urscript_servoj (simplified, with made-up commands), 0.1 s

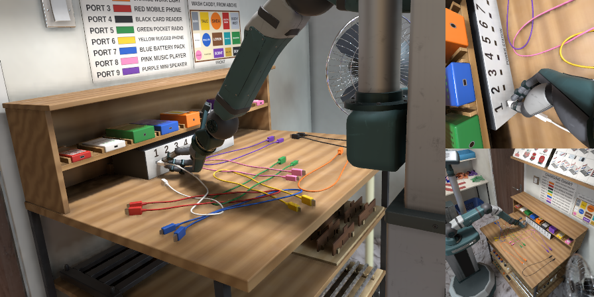R joints -86 71 72 -14 140, 103 778 824, -32 94 -14, 52 5 -85, 1, tips 15 38 123, 24 51 124, 9 55 125. Torso joints 645. Base. Camera -608 7 1117, 75 61 -25, 61 -79 -8
servoj([-1.5031, 1.2328, 1.2651, -0.2474, 2.4448])
rq_move(253)
set_thumb([0.015, 0.038, 0.123])
set_index([0.024, 0.051, 0.124])
set_middle([0.009, 0.055, 0.125])
set_torso([0.645])
set_base([0.000, 0.000, 0.0000])

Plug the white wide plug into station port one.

servoj([-1.5011, 1.2463, 1.2353, -0.2389, 2.3975])
rq_move(255)
set_thumb([0.014, 0.059, 0.115])
set_index([0.023, 0.048, 0.123])
set_middle([0.005, 0.042, 0.118])
